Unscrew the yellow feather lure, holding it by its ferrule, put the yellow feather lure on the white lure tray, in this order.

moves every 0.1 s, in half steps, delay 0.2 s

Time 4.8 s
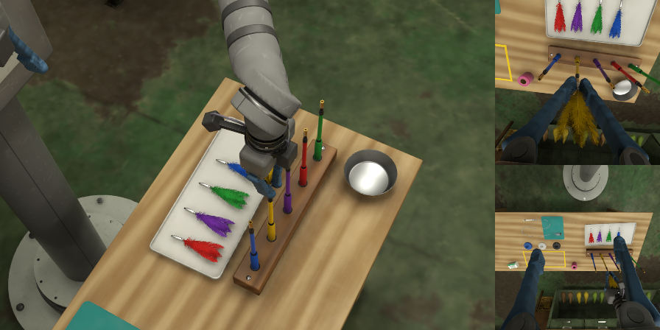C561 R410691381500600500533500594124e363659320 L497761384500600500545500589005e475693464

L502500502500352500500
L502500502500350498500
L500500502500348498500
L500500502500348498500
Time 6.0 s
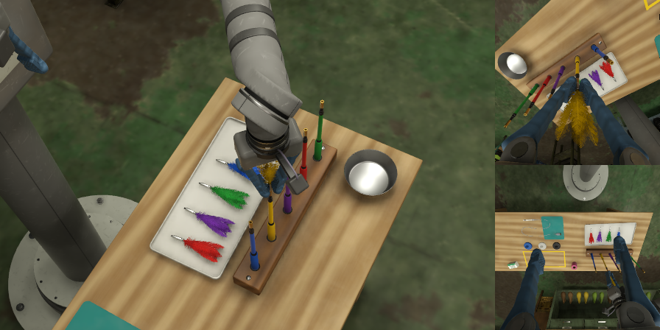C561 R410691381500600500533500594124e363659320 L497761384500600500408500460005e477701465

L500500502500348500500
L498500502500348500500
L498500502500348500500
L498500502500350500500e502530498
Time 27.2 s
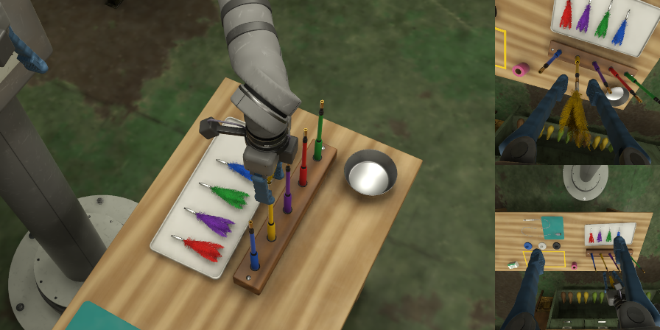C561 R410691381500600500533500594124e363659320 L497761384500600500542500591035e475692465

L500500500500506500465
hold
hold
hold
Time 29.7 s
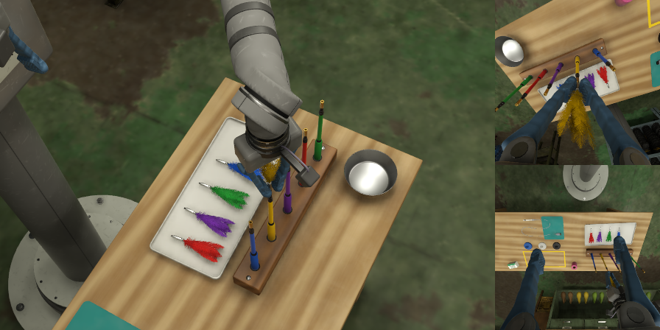C561 R410691381500600500533500594124e363659320 L497761384500600500419500442005e476699465

L498500502500348500500
L498500500500348500500
L498500500500348500500
L498500500500350500500
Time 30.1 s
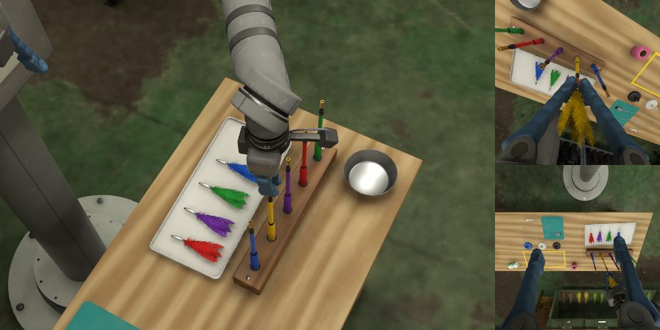C561 R410691381500600500533500594124e363659320 L497761384500600500489500401005e477703465

L498500500500350500500
L498500500500350500500
L500500500500348502500e501534494
L500500500500348500500
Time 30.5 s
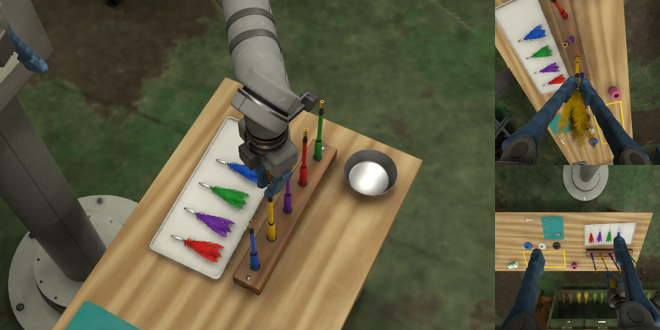C561 R410691381500600500533500594124e363659320 L497761384501600500566500425005e477707465

L500500500498348500500
L500500500498350500500
L500500500498352500500
L500500500500362500500
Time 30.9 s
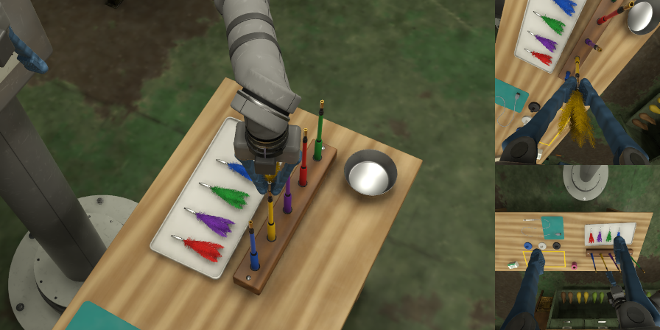C561 R410691381500600500533500594124e363659320 L497761384500600500599500488005e477711464

L500500500500376500500
L500500500500396500529e495540487
L500500500500430500500e496536489
hold
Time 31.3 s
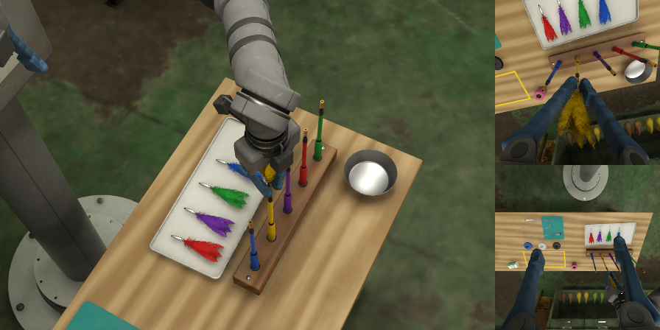C561 R410691381500600500533500594124e363659320 L497761384500600500574500567005e477716463

hold
hold
hold
L500500500500514500500
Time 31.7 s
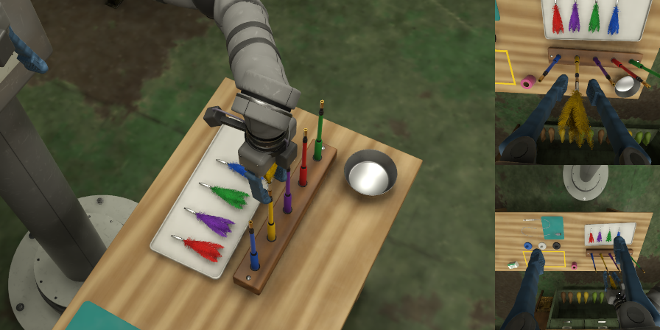C561 R410691381500600500533500594124e363659320 L497761384500600500557500582035e477720461

L500500500500556500500e503478507
L500500500500600500500e504466511
L500498500500630500500
L500498500500644502500
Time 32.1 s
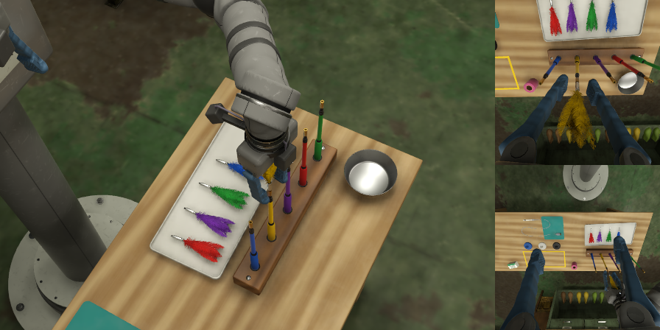C561 R410691381500600500533500594124e363659320 L497761384500600500568499573035e477720461

L500500500500648502500
L500500500500650502500
L500500500498650500500
L500500500498650500500
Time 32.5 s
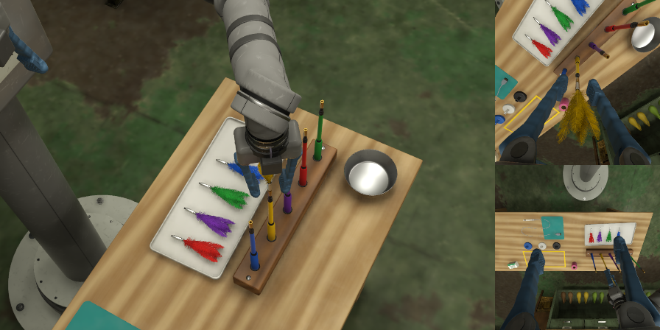C561 R410691381500600500533500594124e363659320 L497761384500600501600500503035e477713463

L500500500500650500500
L500500500500650500500
L500500500500650500500e498478502
L500498500500650500500e499480504
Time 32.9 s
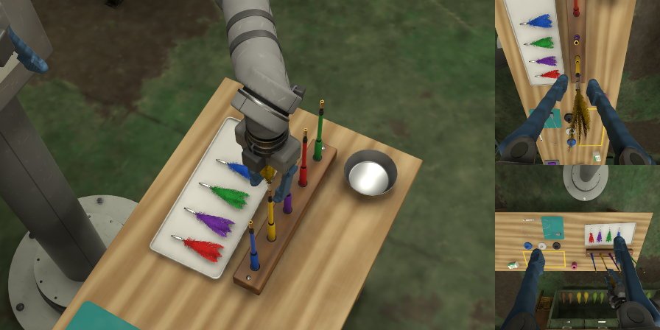C561 R410691381500600500533500594124e363659320 L497761384500600500570500428035e477708464

L500500502500652500500
L500498500500652500500
L500500500500652500500
L500500500500650500500
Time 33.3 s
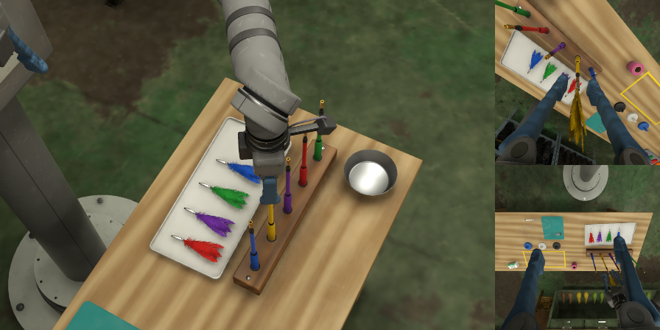C561 R410691381500600500533500594124e363659320 L497761384500600500494500400035e477704465

L502500500500650500500
L500500500500650500500
L500500500500650500500
L500500500500650500500
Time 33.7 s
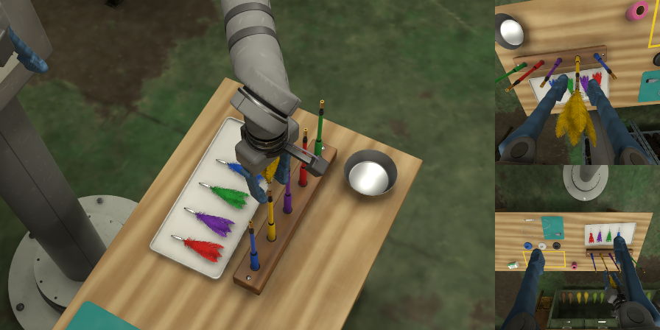C561 R410691381500600500533500594124e363659320 L497761384500600500422500438035e476700465

L500500500500652502500e498488500
L500498500500652502500
L500500500500652502500
L500500500500650500500
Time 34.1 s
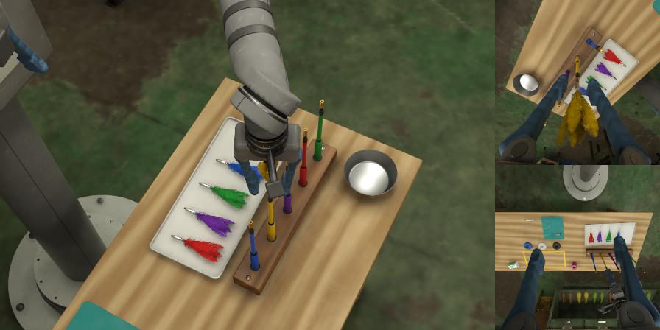C561 R410691381500600500533500594124e363659320 L497761384500600500400500506035e476697465

L500500500500650500500
L500500500500650500500
L500500500500652500500
L500500500500652500500
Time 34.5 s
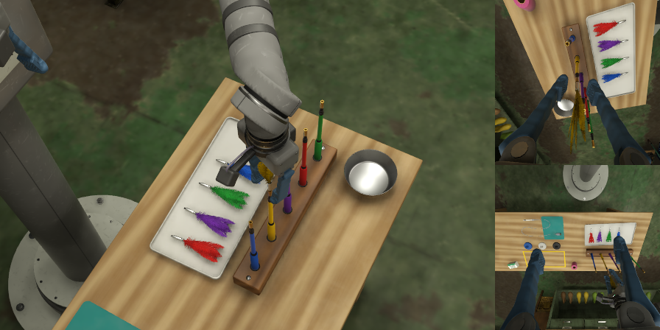C561 R410691381500600500533500594124e363659320 L497761384500600500446500584035e475695465

L500498500500650500500
L500500500500636500500
L500500500500596500500
hold
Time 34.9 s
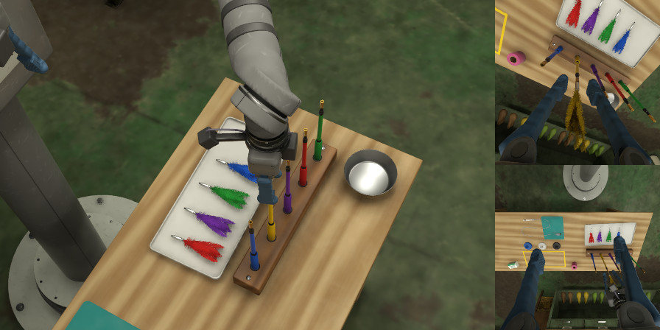C561 R410691381500600500533500594124e363659320 L497761384500600500525500597035e475692465

hold
L500500500500506500465
hold
hold
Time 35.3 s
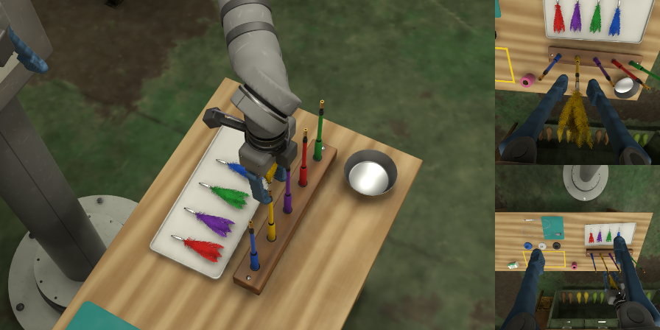C561 R410691381500600500533500594124e363659320 L497761384500600500555500584035e474691465

hold
hold
hold
hold
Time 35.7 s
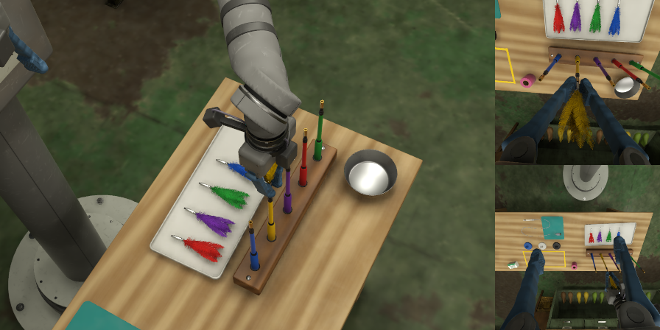C561 R410691381500600500533500594124e363659320 L497761384500600500555500584005e474691465

hold
L500500500500454500500
L500500500500406500500e504512501
L500500500500370500500e504516501
L500500500500356500500
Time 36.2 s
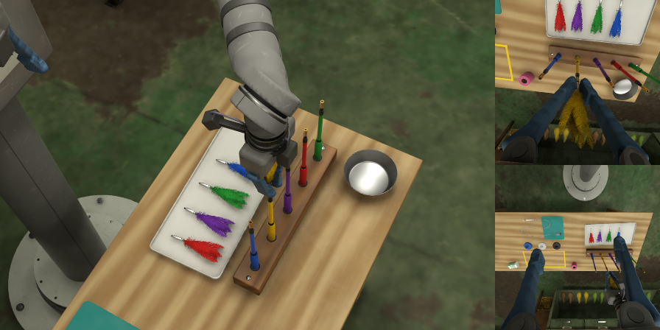C561 R410691381500600500533500594124e363659320 L497761384500600500545500589005e474691465

L500500500500352500500
L500500500500350500500
L500500502498348500500
L500500502498348500500
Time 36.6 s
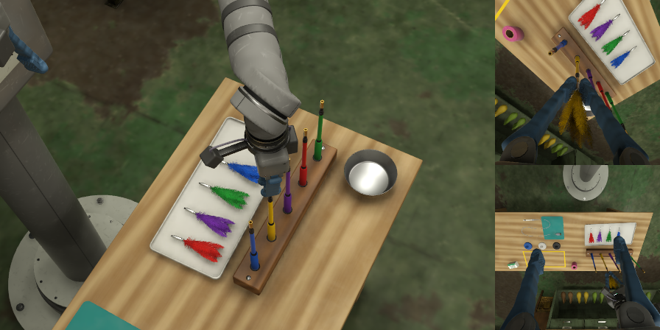C561 R410691381500600500533500594124e363659320 L497761384500600500469500595005e475693464

L500500502500348500500
L500500502500350500500
L500500500500350500500e504522501
L500500502500348500500
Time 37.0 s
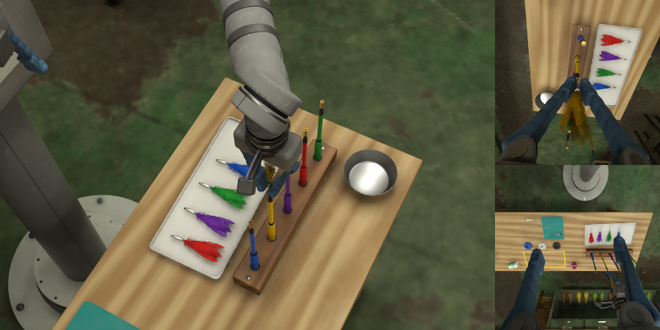C561 R410691381500600500533500594124e363659320 L497761384500600500409500541005e476695465

L500500502500348500500
L500500502500348500500
L500500502500350500500
L500500502500350500500
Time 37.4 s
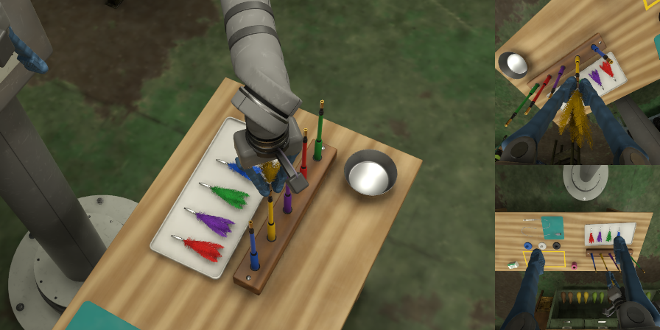C561 R410691380500600500533500594124e363659320 L497761384500600500405500470005e476699465

L500500502500348500500
L500500502500348500500
L500500500500348500500e504528497
L500500500500350500500e504530497
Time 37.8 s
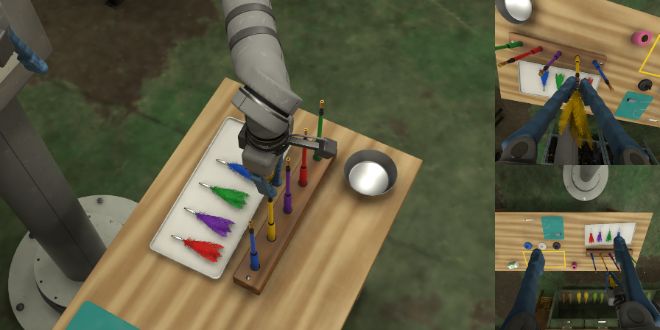C561 R410691381500600500533500594124e363659320 L497761384500600500468500405005e477702465

L500500500500350500500e503530495
L500500500500350500500e501528496
L500500500500348500500e501528496
L500500500500348500500e501528496
